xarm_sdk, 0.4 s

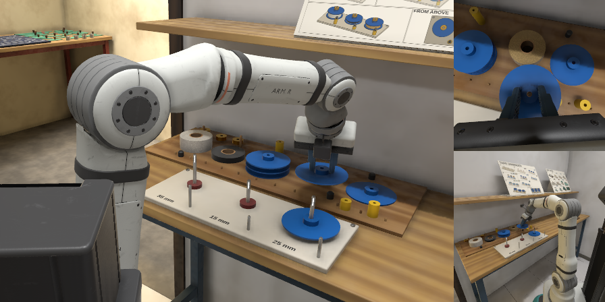R 380 -403 82, 45 -19 -87, -37 -93 2, 29. Base. Camera -397 -123 438, 92 -9 -38, -9 -100 3
arm.set_servo_cartesian([379.6, -403.1, 81.8, 179.0, -29.5, -21.1])
arm.set_gripper_position(224)
base.move(0.0, 0.0, 0.0)

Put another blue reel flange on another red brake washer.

arm.set_servo_cartesian([363.3, -305.9, 96.9, 180.1, -28.9, -7.7])
arm.set_gripper_position(139)
base.move(0.3, 0.0, 0.0)
